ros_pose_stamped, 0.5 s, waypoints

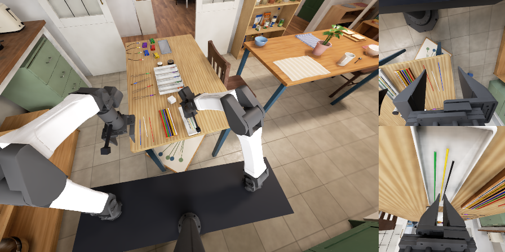R 497 -87 30, 52 11 -85, -17 98 2, 9. L 312 235 162, 2 2 -100, -3 100 2, 75. Camera 22 -12 692, 52 -9 -85, -17 -99 0
right_pose: {position: {x: 0.4972, y: -0.0866, z: 0.0302}, orientation: {x: -0.081, y: 0.957, z: 0.032, w: 0.276}}
right_gripper: {position: 0.0092}
left_pose: {position: {x: 0.3125, y: 0.2354, z: 0.1617}, orientation: {x: -0.013, y: 1.000, z: 0.011, w: 0.011}}
left_gripper: {position: 0.0750}

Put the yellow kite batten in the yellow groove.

right_pose: {position: {x: 0.4944, y: -0.0896, z: 0.0175}, orientation: {x: -0.083, y: 0.960, z: 0.023, w: 0.266}}
